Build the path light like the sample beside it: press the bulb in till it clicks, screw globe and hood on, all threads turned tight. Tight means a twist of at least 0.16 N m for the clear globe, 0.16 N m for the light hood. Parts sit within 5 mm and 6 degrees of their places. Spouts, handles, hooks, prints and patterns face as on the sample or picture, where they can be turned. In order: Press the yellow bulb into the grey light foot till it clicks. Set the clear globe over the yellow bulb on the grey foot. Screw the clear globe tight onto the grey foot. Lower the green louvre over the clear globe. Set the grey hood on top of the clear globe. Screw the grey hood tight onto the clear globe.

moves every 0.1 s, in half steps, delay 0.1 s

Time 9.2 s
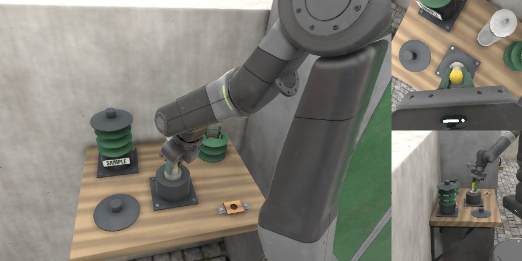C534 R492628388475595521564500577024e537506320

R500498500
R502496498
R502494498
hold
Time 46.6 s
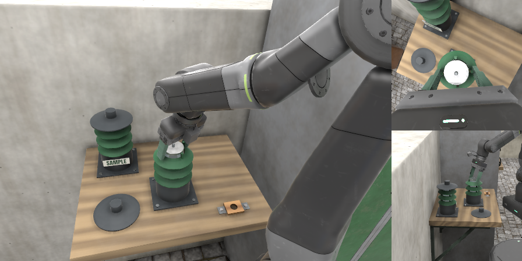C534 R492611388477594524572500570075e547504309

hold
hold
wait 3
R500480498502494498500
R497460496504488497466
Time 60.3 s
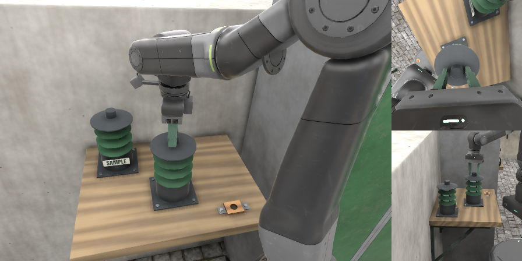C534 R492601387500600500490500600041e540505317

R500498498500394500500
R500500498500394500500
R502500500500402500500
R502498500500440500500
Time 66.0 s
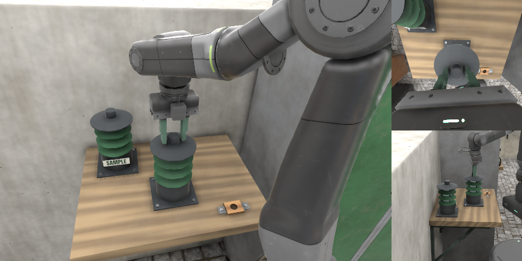C534 R492602387500600500590500544040e540505317

R502500498502394500500
R502500500502394500500
R500498500500396500500
R500498500500396500500
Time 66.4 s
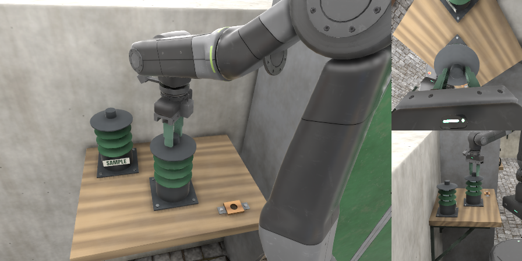C534 R492602387500600500531500595040e540505317

R502500500500394500500
R502500498500394500500
R500500498500396500500
R500498500502396500500
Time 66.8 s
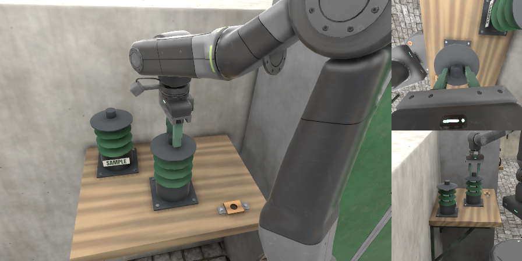C534 R492602387500600500452500588040e540505317

R500498500502402500500
R502500498500438500500
hold
hold
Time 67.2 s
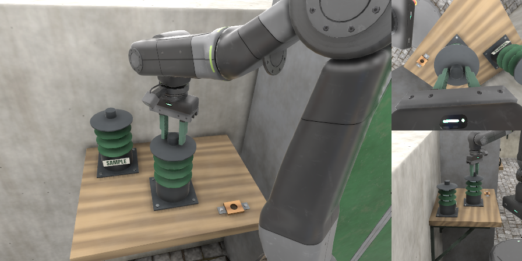C534 R492602387500600500408500540040e540505317

hold
R500498500500500500460
hold
hold
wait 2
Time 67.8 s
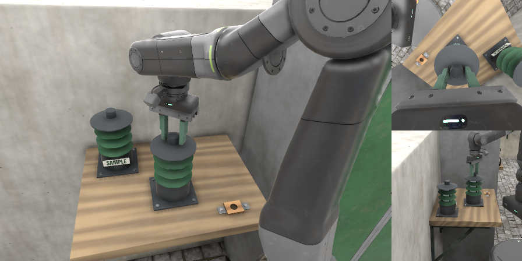C534 R492601387500600500408500539032e540505317

hold
R502500500500524500500
R502500500500568500500
R502500500500596500500
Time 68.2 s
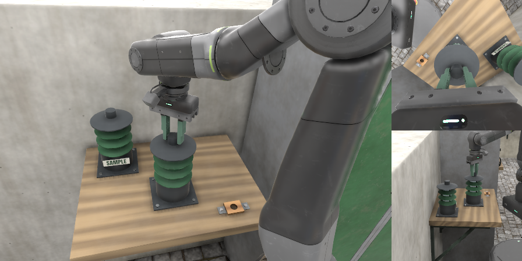C534 R492601387500600500411500546030e540505317

R502500500500604500500
R502500500500604500500
R502500500500604500500
R502500500500606500500
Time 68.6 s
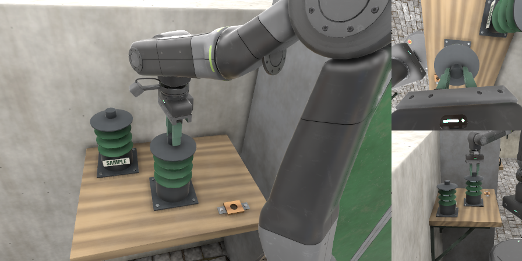C534 R492602387500600500468500595030e540505317

R502500500500606500500
R502500500500604500500
R502500500500604500500
R502500500500604500500
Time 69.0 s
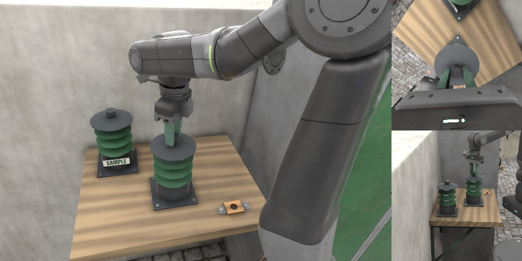C534 R492602387500600500546500589030e539505317

R502500498500604500500
R502500498500606500500
R502500500500606500500
R502500500500604500500
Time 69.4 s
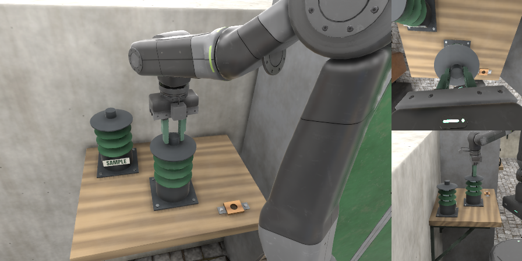C534 R492602387500600500596500528030e539505317

R502500500500604500500
R502500498500606500500
R502500498500606500500
R502500500500604500500
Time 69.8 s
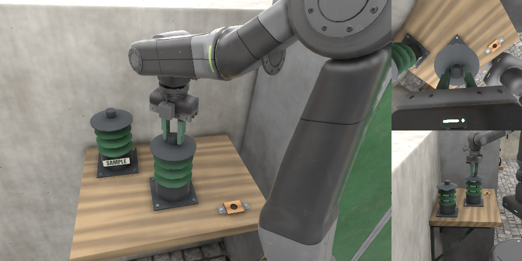C534 R492602387500600500586500449030e539505317

R500500500500604500500
R500500500500604500500
R500500500500604500500
R500500500500606500500
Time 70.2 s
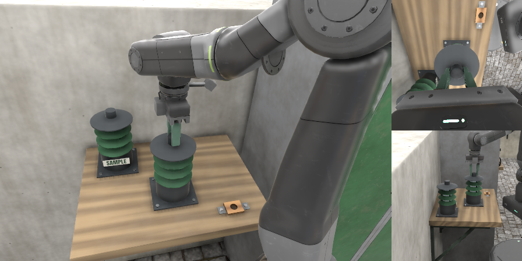C534 R492602387500600500523500403030e539505317

R502500500500606500500
R502500500500580500511
R500500500500538500500
hold
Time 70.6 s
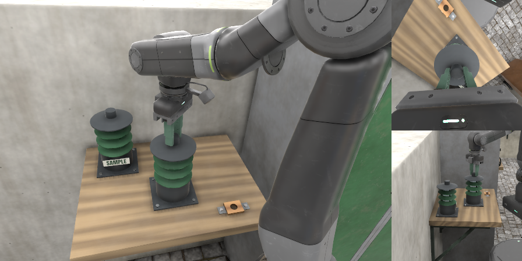C534 R492602387500600500452500412030e539505317

hold
R502500498
hold
R500498500500476500500
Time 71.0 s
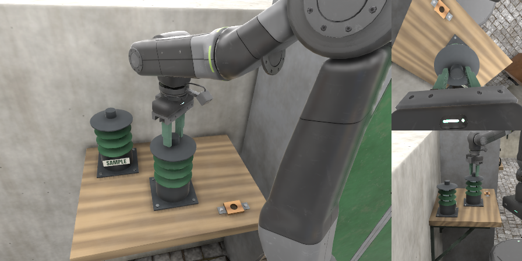C534 R492602387500600500448500414041e539505317

R500498500500432500500
R502500500500404500500
R502500498500396500500
R500500498500396500500
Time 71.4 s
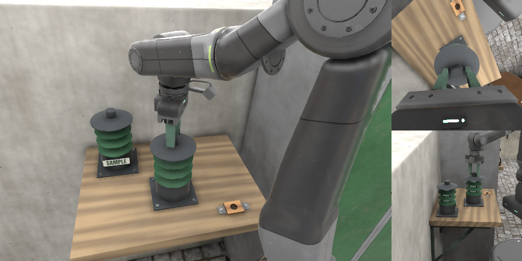C534 R492602387500600500490500401041e539505317

R500500500500394500500
R500500500500394500500
R502498500500396500500
R502498498500396500500
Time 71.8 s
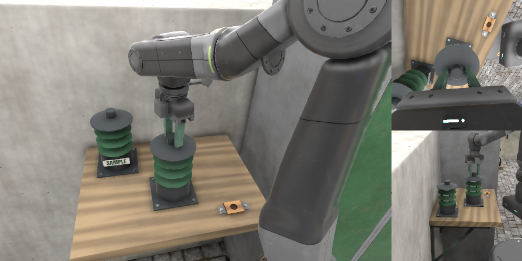C534 R492602387500600500565500424041e539505317

R500500498500394500500
R500500500500394500500
R502500500500396500500
R502498500500396500500
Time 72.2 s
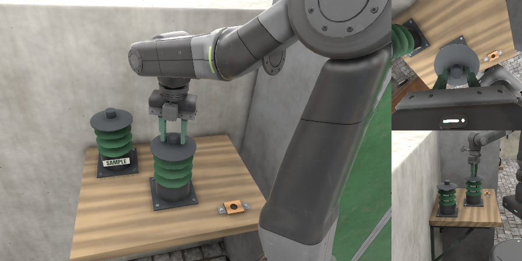C534 R492602387500600500600500495041e539505317

R500498500500394500500
R500500500500394500500
R500500498500394500500
R502500498500396500500
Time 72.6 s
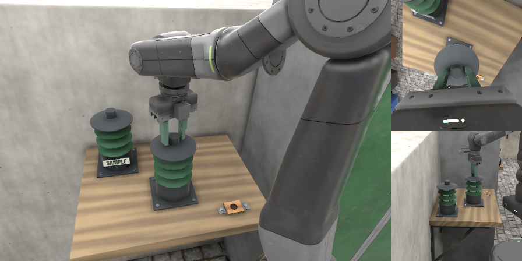C534 R492602387500600500573500568041e539505317

R502498500500396500500
R500498500500394500500
R500500500500394500500
R500500498502396500500
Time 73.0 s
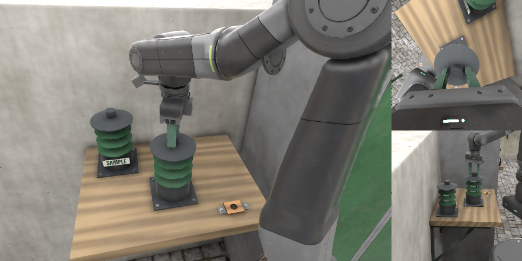C534 R492602387500600500501500600041e539505317

R502500498502396500500
R502498500500394500500
R500498500500394500500
R500500500500420500500
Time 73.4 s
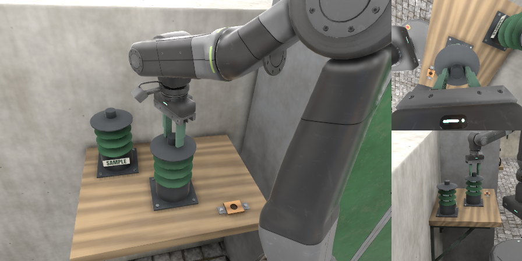C534 R492602387500600500428500570041e540505317

R502500498500462500500
hold
hold
R500500500
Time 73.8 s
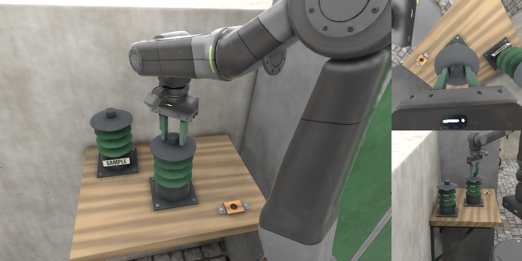C534 R492602387500600500408500539041e540505317

R500500500500500500460
hold
hold
hold
hold
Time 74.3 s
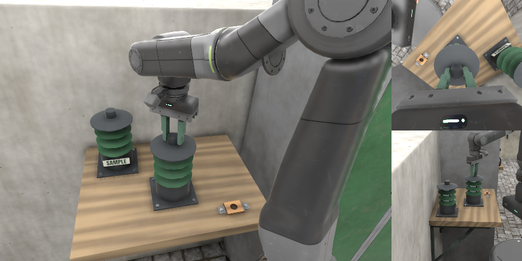C534 R492602387500600500408500539030e539505317

hold
R502498500500524500500
R502498500500568500500
R502498500500596500500
R502498500500604500500
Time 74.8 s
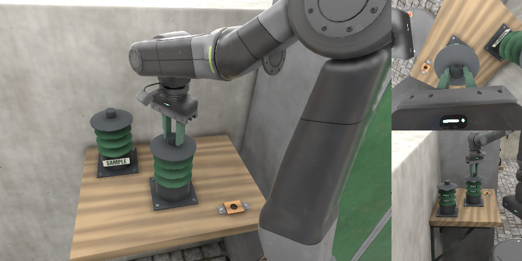C534 R492602387500600500426500567030e539505317

R502498500500604500500
R502498500500604500500
R502498500500606500500
R502498500500606500500
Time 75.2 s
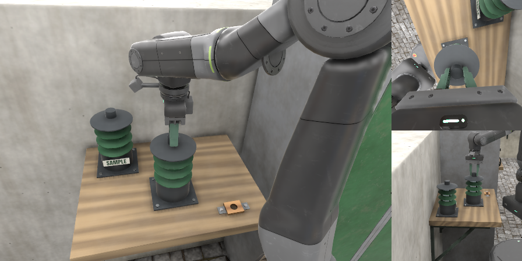C534 R492602387500600500497500600030e539505317

R502498500500604500500
R502498500500604500500
R502498498500606500500
R502498498500606500500
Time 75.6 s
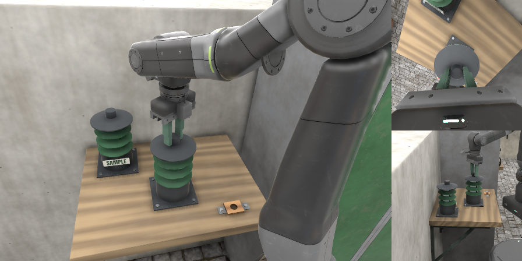C534 R492602387500600500571500571030e539505317

R502498500500604500500
R502498500500604500500
R502498498500604500500
R502498498500604500500
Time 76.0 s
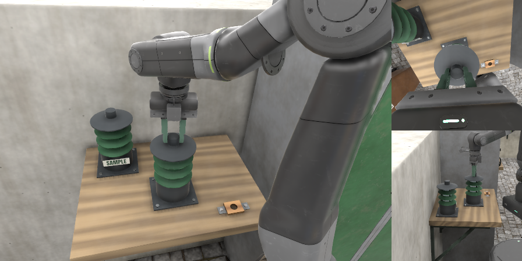C534 R492602387500600500600500498030e539505317

R502498498500606500500
R502498498500606500500
R502498500500604500500
R500498500500604500500
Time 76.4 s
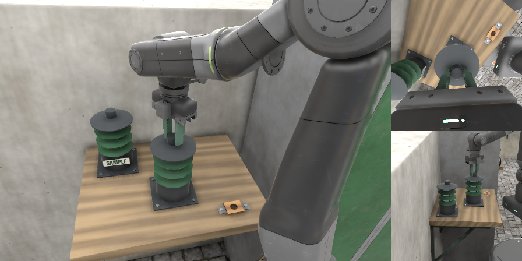C534 R492602387500600500567500426030e539505317

R500498498500606500500
R500498498500606500500
R500498500500604500500
R500498500500604500500
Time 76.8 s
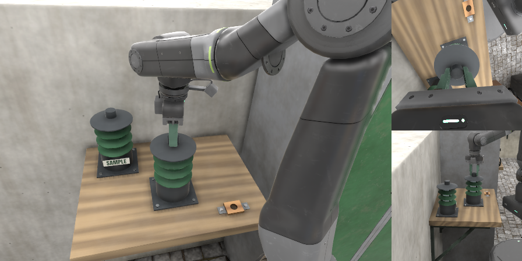C534 R492602387500600500494500400030e539505317

R502498500500582500500
R502500500502544500500
hold
hold
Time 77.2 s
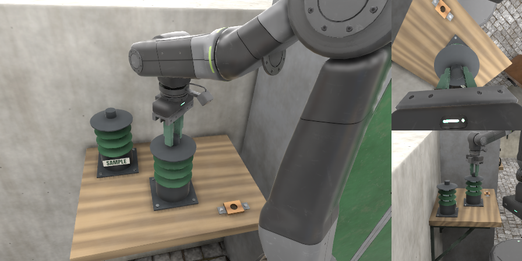C534 R492602387500600500450500413031e539505317

R500500500500504500522
hold
hold
hold
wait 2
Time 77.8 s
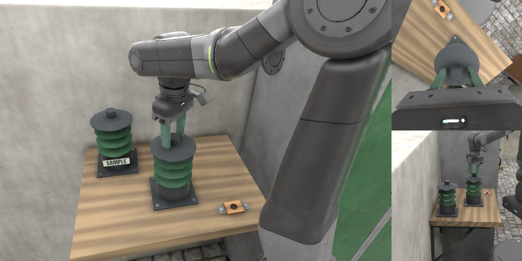C534 R492602387500600500449500414052e539505317

hold
hold
R502478498502498502527
R502454498505496503500
R507430493512488508500
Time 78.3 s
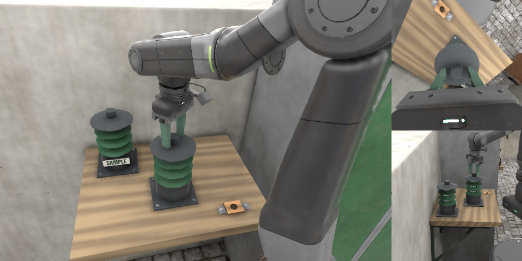C534 R492600387500600501449500414052e540505316

R511414486521482512500
R518412476525480515500
R519422472523480514500
R516442478518484509500
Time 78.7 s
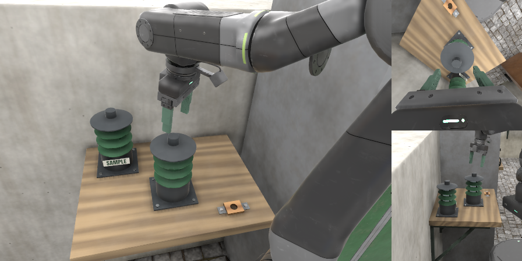C534 R494583384490599514459509409079e553504303

R511466486511490506500
R505486493505496503500
hold
R498500500500500500500
